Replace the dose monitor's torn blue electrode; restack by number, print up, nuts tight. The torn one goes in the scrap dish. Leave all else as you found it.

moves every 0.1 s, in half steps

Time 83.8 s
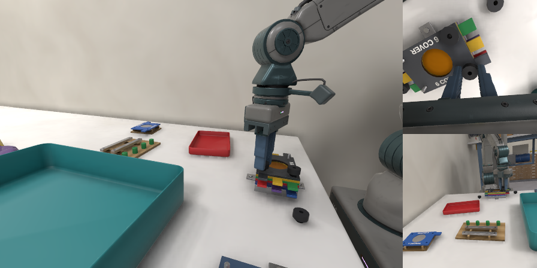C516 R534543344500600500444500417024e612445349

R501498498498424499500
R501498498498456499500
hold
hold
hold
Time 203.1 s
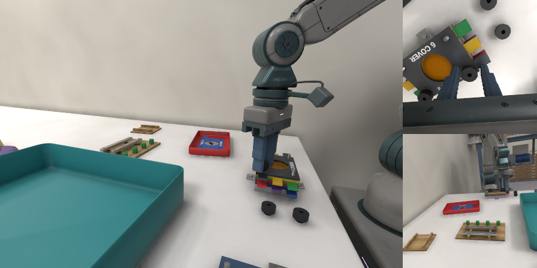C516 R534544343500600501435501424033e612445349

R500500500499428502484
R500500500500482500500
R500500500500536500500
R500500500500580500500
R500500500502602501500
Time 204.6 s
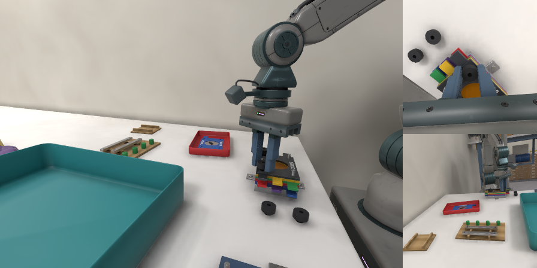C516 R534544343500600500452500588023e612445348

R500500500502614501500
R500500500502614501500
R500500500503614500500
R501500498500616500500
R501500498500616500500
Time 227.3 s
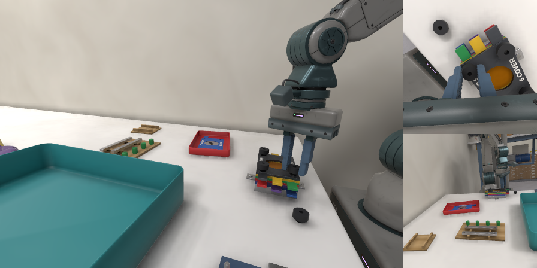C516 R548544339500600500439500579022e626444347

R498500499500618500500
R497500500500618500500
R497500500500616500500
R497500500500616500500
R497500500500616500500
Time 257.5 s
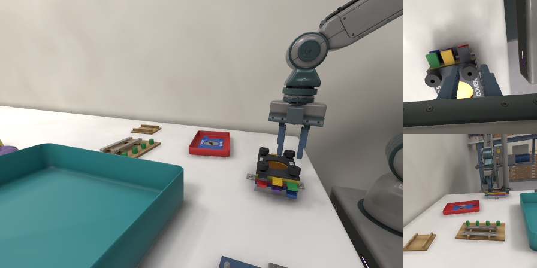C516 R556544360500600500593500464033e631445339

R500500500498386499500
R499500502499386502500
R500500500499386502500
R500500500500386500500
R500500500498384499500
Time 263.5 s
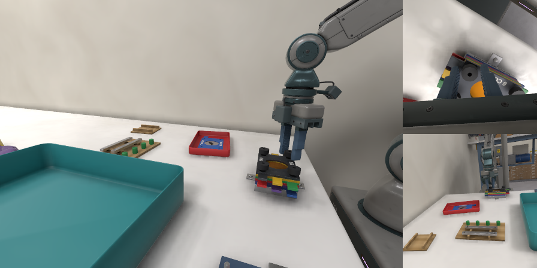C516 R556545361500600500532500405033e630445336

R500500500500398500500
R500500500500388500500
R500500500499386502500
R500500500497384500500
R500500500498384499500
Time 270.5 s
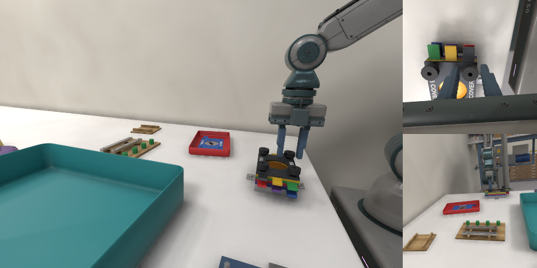C516 R556545361500600500599500489033e630444340

R500500500499388502500
R500500500500388500500
R500500500500388500500
R500500500500388500500
R500500500498388499500
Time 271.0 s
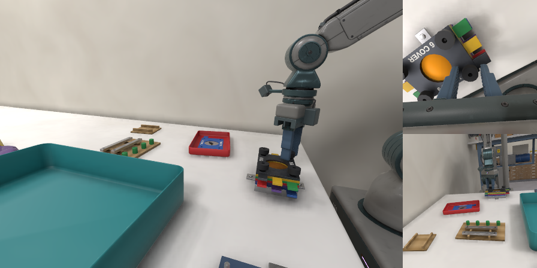C516 R556545361500600500565500576033e631444343

R500500500498388499500
R500500500500390500500
R500500500499390502500
R500500500499392502500
R500500500500406500500
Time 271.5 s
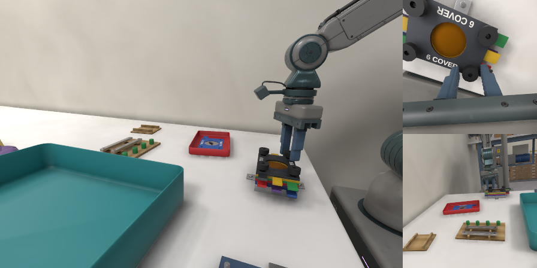C516 R556545361500600500477500597033e631444345

R500500500500430500478
R500500500500484500500
R500500500500536500500
R500500500500580500500
R500500500500602500500
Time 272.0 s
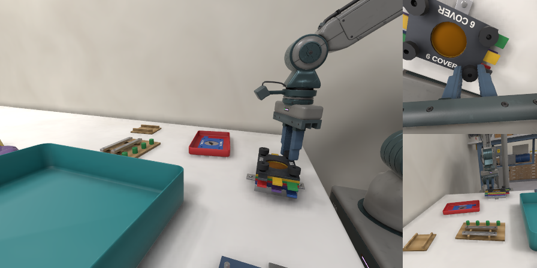C516 R556545361500600500492500600023e631444345

R500500500501612498500
R500500500501614498500
R500500500501614498500
R500500500501614498500
R501500498501614498500
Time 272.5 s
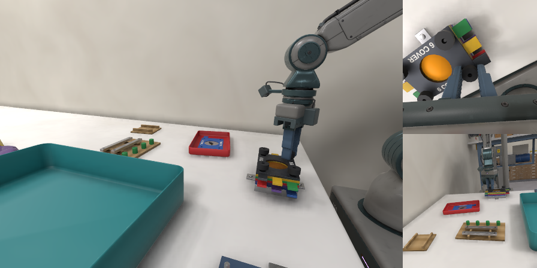C516 R556545361500600500579500562023e631444343

R501500498501614498500
R501500498501614498500
R498500499501610498500
R498500499501596498500e495500485
R498500499501576498500
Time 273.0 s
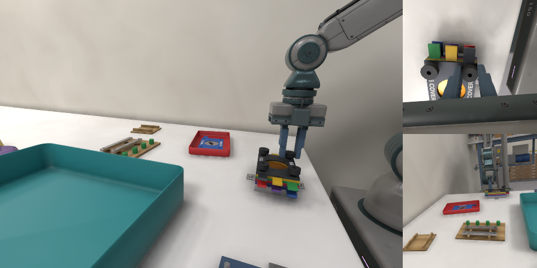C516 R556545361500600500597500477024e630444341

R498500499500546500500
R498500499500520500500
hold
hold
R500500500500518500500
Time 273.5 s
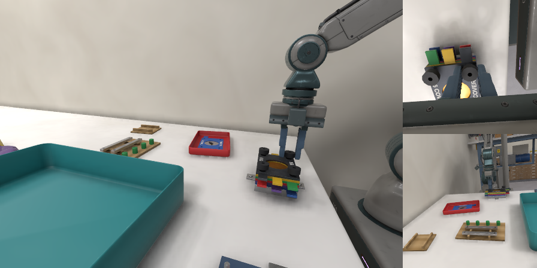C516 R556545361500600500593500464024e630444340

R500500500500534500500
R500500500500544500500
R500500500500542500500
R500500500500528500500
hold
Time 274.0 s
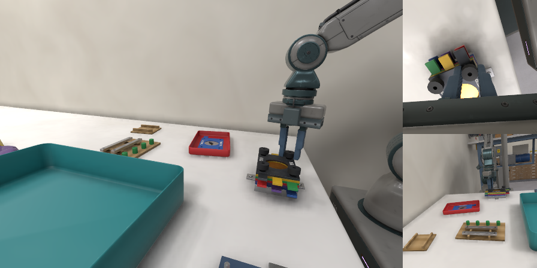C516 R556545360500600500579500438023e630444339

hold
R500500500500518500500
R500500500500538500500
R500500500501560498500
R502500501501572498500
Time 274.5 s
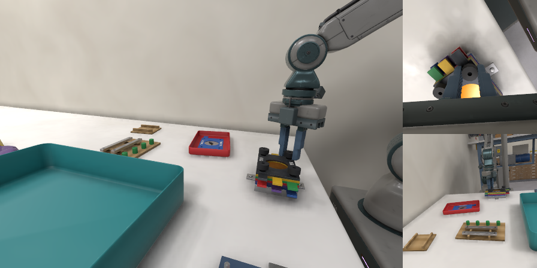C516 R555545360500600500559500419022e630445338

R502500501500570500500
R502500501500556500500
R500500500500534500500
hold
hold
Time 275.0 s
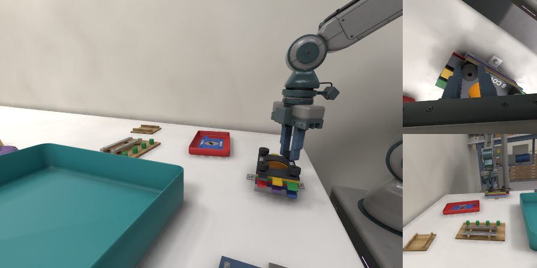C516 R556545361500600500531500405023e629445337

hold
R500480500500484500522
R498458499500464500540
R494430492499438502540
R488424484499422502527
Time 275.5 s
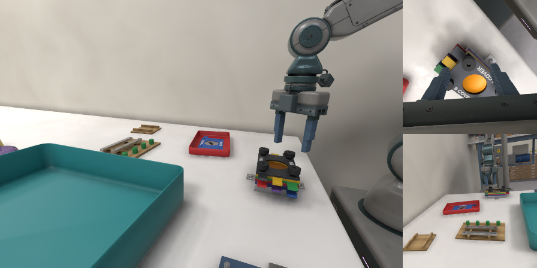C516 R555536359500600500557500418077e633445335

R475426473498414499500
R469430465500416500500
R469444465500428500500
R477458472500444500500
R489478485498470499500
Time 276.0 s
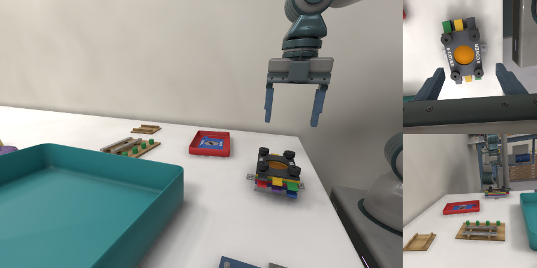C516 R549521352500600500594500466080e634445337

R497492495498488499500
hold
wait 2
R499500502
hold
hold
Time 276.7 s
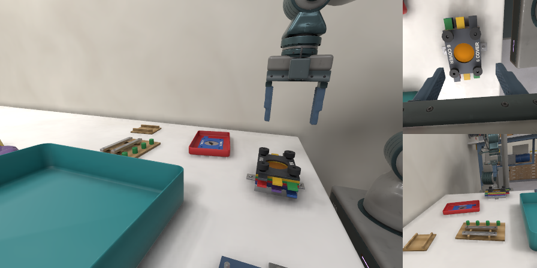C516 R549521352500600500595500468080e633445338

hold
hold
hold
hold
hold
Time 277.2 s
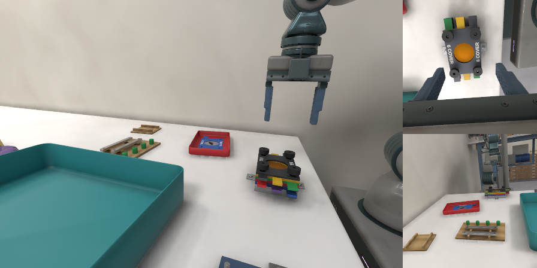C516 R549521352500600500595500468080e633445338

hold
hold
hold
hold
hold
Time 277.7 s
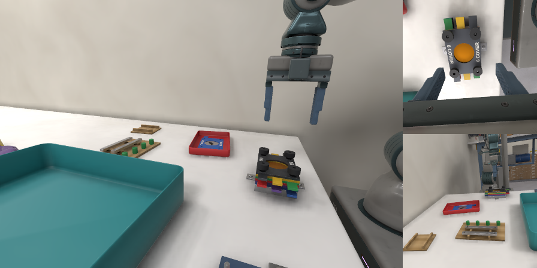C516 R549521352500600500595500468080e633445338

done
